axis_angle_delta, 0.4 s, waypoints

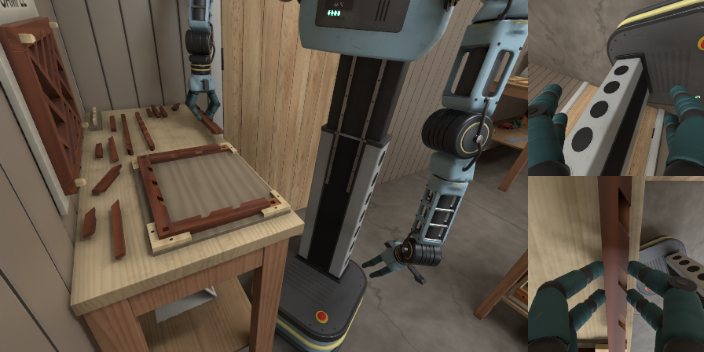R 183 -439 921, 0 0 -100, -92 40 0, 21, tips 19 -18 130, 19 19 130, -19 19 131, -19 -18 131. L 26 232 562, -51 -32 -80, 84 -37 -39, 112, tips 19 66 131, 19 -66 131, -19 -66 131, -19 66 131. Base. Camera 760 237 1220, -70 -49 -52, -60 80 6

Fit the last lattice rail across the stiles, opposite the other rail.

right position: 2.7 5.6 1.8; rotation: 0.01 0.00 1.00 33.3; gripper: 0.6; thumb: 0.0 0.9 -0.3; index: 0.0 -1.5 -0.6; middle: 0.0 -1.6 -0.6; ring: 0.0 1.5 -0.6
left position: 0.0 0.0 0.0; rotation: -0.81 0.59 -0.02 0.1; thumb: 0.0 0.0 0.0; ring: 0.0 0.0 0.0
base: 0.0 0.0 0.0
